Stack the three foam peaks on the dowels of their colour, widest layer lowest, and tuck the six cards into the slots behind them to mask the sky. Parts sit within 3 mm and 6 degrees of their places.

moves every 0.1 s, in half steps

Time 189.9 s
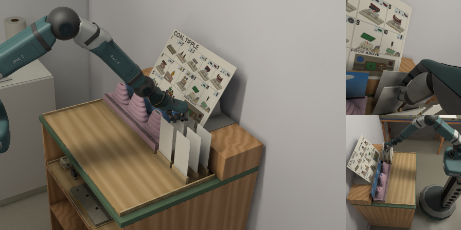C533 R522742622509595531600491499001t516535624i516557626m507544575e429635580

Rt500504500i501495500
Rt500504500i501495500
Rt499505500i500495500
Rt500503499i500497499
R500496500t501507498i501492497m500500498
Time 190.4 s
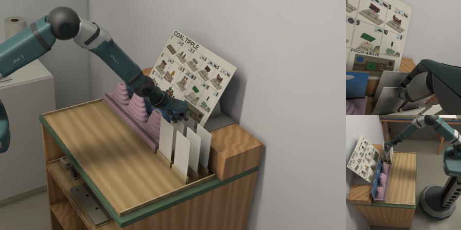C533 R522742622509595531600491499000t515537625i516553626m507544575e429635580

R500478500t502511495i502489495m500500497
R501454498t502514495i501492496m500500497
R500436497i501494497m500500497
R500422497t503513496i501495497m500500497
R500404500t503514495i501495497m500500497
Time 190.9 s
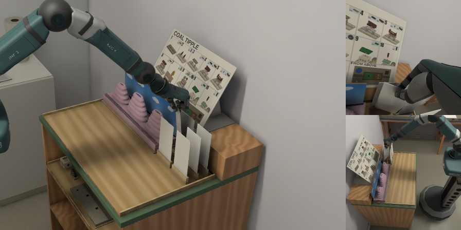C533 R522727622509595531600491499000t515537625i517549625m507544570e424628578

R495388506
R483386528500496500500t502513495i501496497m500500497
R468400554502492501500
R453436580503488502500
R444470601504484501500t501510497i501491496m500500497
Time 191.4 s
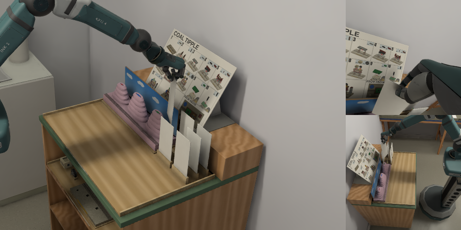C533 R514703635506594533599491506000t516540623i517552625m507544567e413617578

R439492610504484501500
R435500612504482501500
R434502613504482501500m500501498
R434502613506484502500
R434502613505484504500
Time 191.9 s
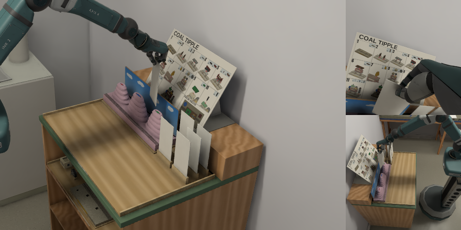C533 R499702662500593537598492520000t516540624i517552625m507545563e408618588

R434500613505484504500
R433500611504484501500
R433500611504484501500
R435500609506486502500
R441502601503486502500
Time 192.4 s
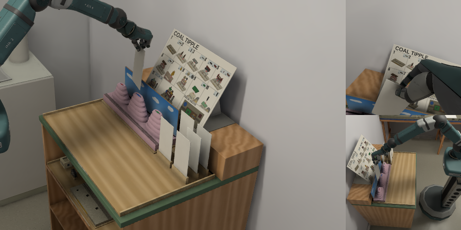C533 R481703694492591540593493535000t516540624i517552625m507545563e404622599

R453500580503490502500
R467500555504494501500
R481500528503496500500
R493498509
hold
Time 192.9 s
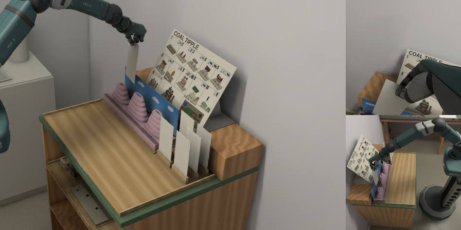C533 R475703704489591541592493539000t516540624i517552625m507545563e403626605

hold
hold
R503520505498498499500
R510544510498496496500
R513564516498496496500
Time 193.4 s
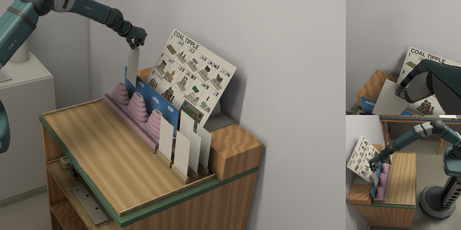C533 R476709706490591540591492541000t516540624i517552625m507545563e404629607

R516572518498496496500
R515578517497494495500
R513576516
R508564509500498497500
R505548504
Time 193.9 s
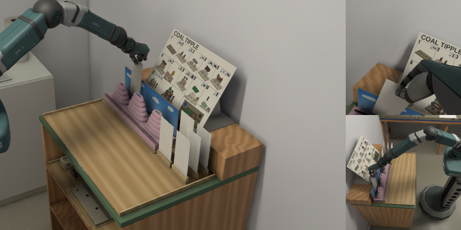C533 R479727709491592538589490544000t516540624i517552625m507545563e410641613

R503526500
R501510498
R501502498
R500502500
R500502500
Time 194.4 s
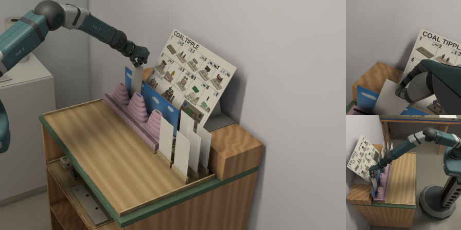C533 R479731710492592538589490544000t516540624i517552625m507545563e411644614

hold
hold
hold
R501500496
R502502494
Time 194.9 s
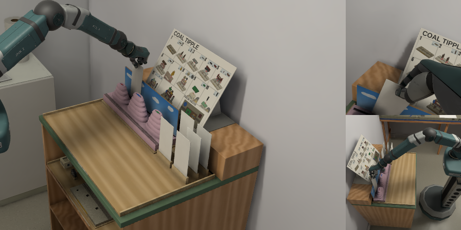C533 R479731709492592538589490544000t516540624i517552625m507545563e411643614

hold
hold
R500500500
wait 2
R500500500
R500500503
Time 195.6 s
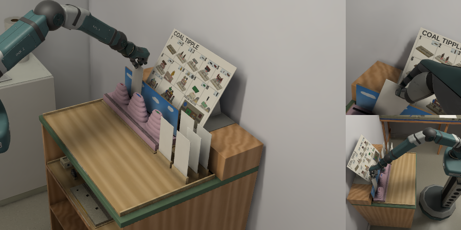C533 R480731709492592538589490544000t516540624i517552625m507545563e411643614

hold
hold
hold
hold
hold
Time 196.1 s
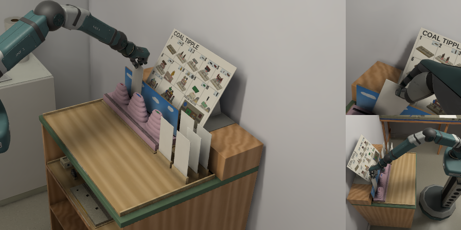C533 R480731709492592538589490544000t516540624i517552625m507545563e411644614

R500502497
R500504497
R501504498
R501504498
R502504497
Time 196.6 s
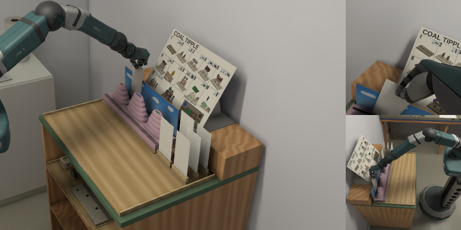C533 R480732709492592538589490544000t516540624i517552625m507545563e411644614

R504502495
R504500495500500500500
hold
hold
hold
R500504500
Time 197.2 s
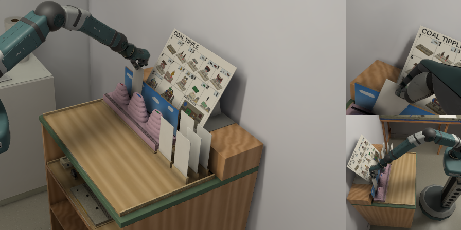C533 R480733708492592538589490544000t516540624i517552625m507545563e411644614

R499510502
R494516508494494498500
R490520515489486494500
R489524517488484493500
R492524514491488495500
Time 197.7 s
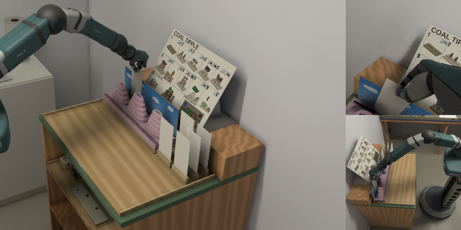C533 R479737710492595531585490552000t516540624i517552625m507545563e412648617

R497516508495494496500
R499512502
hold
R498502499500500500500
hold
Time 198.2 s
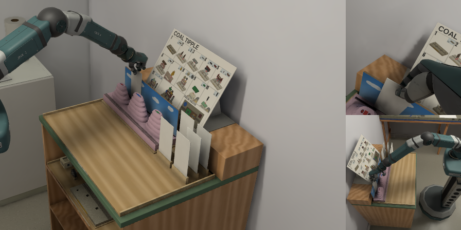C533 R478740711493595529583490554000t516540624i517552625m507545563e412651618

R500500500
Rt501507498i501493498
Rt500502499i500498499
R500498500t500499500i500501500
Rt500497500i500503500
Rt500495500i499505500
Rt500486500i499514500m500498503
R500494500t500489500m500497505
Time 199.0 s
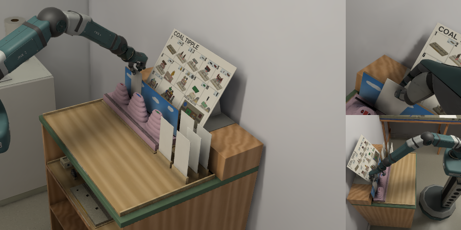C533 R478740711493596529583490554003t516534624i516558625m507545563e412651618

R501470498i499509500m500500506
R506448489500502500500m500500504
R527454455502510501500m500500503
R553478420503516502500m500500502
R567494402503520502500m500500502
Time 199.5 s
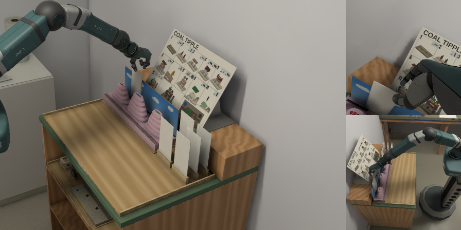C533 R484731703494595530587490548014t516526624i515567625m507543570e413642612

R570500395503522502500m500500502
R568502394503522502500m500500502
R570504392503524502500m500500502
R572504392503524502500m499500502
R572504392503524502500
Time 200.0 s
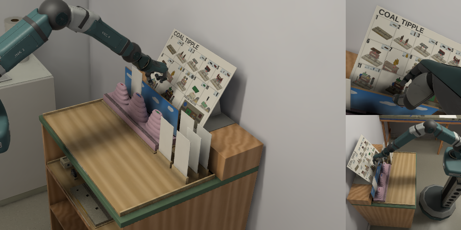C533 R500732677499594534595490530014t516526624i515567625m507543572e419637600

R570504392502522501500m500501502
R571502393502522501500m500501501
R572502392504524501500
R572504392504524501500
R568506394503522500500
